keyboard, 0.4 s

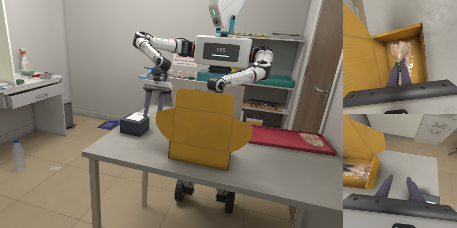R -68 391 1069, -15 87 -47, -95 0 30, 50. L 149 462 968, -22 95 -22, 28 27 92, 8. Base. Camera 531, 2 33 94, 100 -6 0

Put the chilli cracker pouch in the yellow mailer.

L> f24 s1 z38
